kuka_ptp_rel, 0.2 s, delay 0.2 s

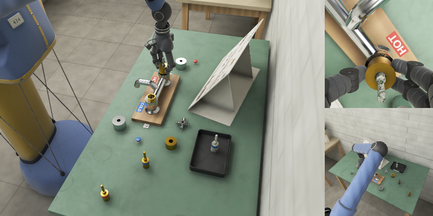R joints 120 14 -126 101 -57 23 42, 761 4 113, 0 1 -100, -69 72 0, 33, tips 0 -28 176, 15 28 178, -15 27 177. Torso joints 650. Base. Camera 977 -978 894, -16 68 -72, 98 20 -3

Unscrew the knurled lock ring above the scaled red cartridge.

PTP_REL {A1 1.82, A2 -1.61, A3 -3.11, A4 0.24, A5 3.77, A6 1.37, A7 -20.20}
GRIP(17.7)
SET_torso({t1 0.9})
